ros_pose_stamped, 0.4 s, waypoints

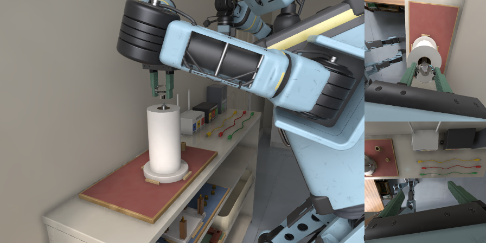R 324 -380 365, 0 0 -100, 0 -100 0, 110. L 451 53 280, 0 0 -100, 94 -34 0, 45. Base. Camera 168 808 446, 27 -91 -30, -96 -28 -1
right_pose: {position: {x: 0.3238, y: -0.3804, z: 0.3651}, orientation: {x: -1.000, y: -0.001, z: -0.001, w: 0.002}}
right_gripper: {position: 0.1100}
left_pose: {position: {x: 0.4511, y: 0.0527, z: 0.2802}, orientation: {x: 0.817, y: 0.576, z: 0.001, w: 0.002}}
left_gripper: {position: 0.0452}
base: {forward: 0.0000, left: 0.0000, turn_left: 0.000}

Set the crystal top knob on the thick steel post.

right_pose: {position: {x: 0.3241, y: -0.3800, z: 0.3647}, orientation: {x: -1.000, y: -0.001, z: 0.000, w: 0.002}}
left_pose: {position: {x: 0.4486, y: 0.0516, z: 0.2782}, orientation: {x: 0.806, y: 0.591, z: -0.002, w: 0.003}}
left_gripper: {position: 0.0355}
base: {forward: 0.0000, left: 0.0002, turn_left: 0.000}
